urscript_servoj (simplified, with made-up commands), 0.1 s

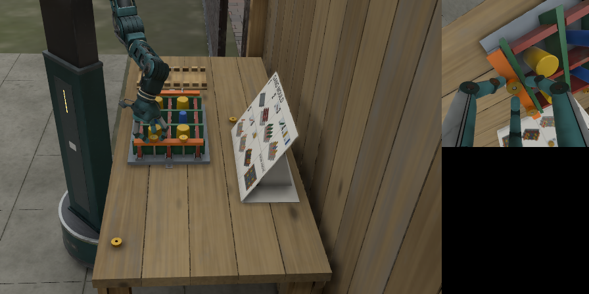R joints 112 34 55 -27 -85 -99, -116 -442 110, 21 -4 -98, 96 -20 22, 41, tips 0 -29 153, 25 14 153, -25 14 152. Torso joints 818. Base. Camera -1028 -1502 1054, 63 52 -58, 66 -75 5
servoj([1.9485, 0.5955, 0.9598, -0.4767, -1.4839, -1.7223])
rq_move(185)
set_thumb([0.000, -0.029, 0.153])
set_index([0.025, 0.014, 0.153])
set_middle([-0.025, 0.014, 0.152])
set_torso([0.818])
set_base([0.000, 0.000, 0.0000])

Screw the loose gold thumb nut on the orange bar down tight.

servoj([1.9518, 0.5456, 1.0473, -0.4081, -1.3053, -2.1574])
rq_move(186)
set_thumb([0.000, -0.028, 0.152])
set_base([0.000, 0.000, -0.0002])
